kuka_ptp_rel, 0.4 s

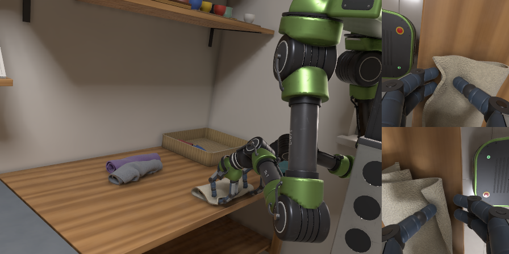R joints -51 -29 133 -42 -70 -126, 320 -70 27, 23 0 -97, -97 0 -23, 23, tips 0 -21 145, 12 19 147, -12 19 146. L joints -42 -30 134 -39 -67 -129, 338 104 29, 23 0 -97, 97 9 22, 20, tips 0 19 146, 12 -18 147, -12 -18 147. Torso joints 588. Base. Camera -292 1039 533, 63 -74 -23, -73 -67 13

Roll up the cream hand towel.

R: PTP_REL {A1 0.94, A2 0.75, A3 1.34, A4 2.61, A5 -2.21, A6 -2.69}
R: GRIP(37.1)
R: SET_thumb({thumb_x 0.0, thumb_y -3.1, thumb_z -0.2})
R: SET_index({index_x 0.0, index_y 3.2, index_z -0.1})
R: SET_middle({middle_x 0.0, middle_y 4.2, middle_z 0.0})
L: PTP_REL {A1 0.19, A2 0.51, A3 1.30, A4 1.92, A5 -2.54, A6 -1.97}
L: GRIP(44.1)
L: SET_thumb({thumb_x 0.0, thumb_y 10.3, thumb_z -0.5})
L: SET_index({index_x 0.0, index_y -5.4, index_z -0.2})
L: SET_middle({middle_x 0.0, middle_y -6.1, middle_z -0.2})
